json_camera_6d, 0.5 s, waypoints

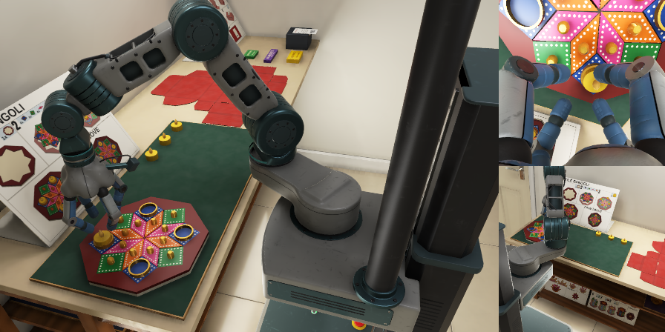R -328 115 854, 4 81 59, -61 48 -62, 46, tips 0 -32 157, 32 0 158, 0 33 157, -32 0 157. Base. Camera 665, -4 -81 -59
{"arm": {"position": [-0.328, 0.115, 0.854], "rotation": [0.790, 0.338, -0.512, -0.612, 0.485, -0.625], "gripper": 0.046, "thumb": [0.000, -0.032, 0.157], "index": [0.032, 0.000, 0.158], "middle": [0.000, 0.033, 0.157], "ring": [-0.032, 0.000, 0.157]}, "base": [0.000, 0.000, 0.000]}

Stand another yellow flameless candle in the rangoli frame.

{"arm": {"position": [-0.303, -0.007, 0.994], "rotation": [0.790, 0.336, -0.513, -0.612, 0.486, -0.624], "gripper": 0.046, "thumb": [0.000, -0.032, 0.157], "index": [0.032, 0.000, 0.157], "middle": [0.000, 0.032, 0.157], "ring": [-0.032, 0.000, 0.157]}, "base": [0.000, 0.000, 0.000]}
